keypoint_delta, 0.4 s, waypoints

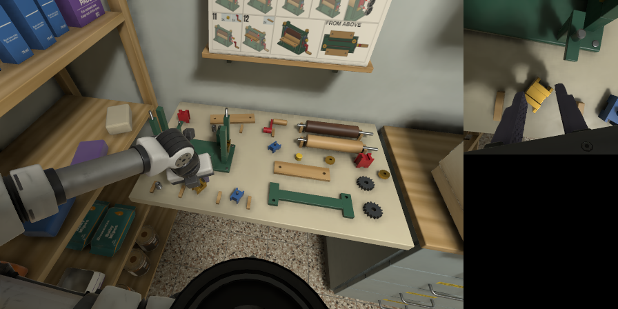R -97 559 375, 10 95 29, 97 -16 19, 35. Base. Head 10 50. Camera 605, 0 76 65, 100 0 0

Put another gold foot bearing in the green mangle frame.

R481507485538481556536482506 B500500500 E499500
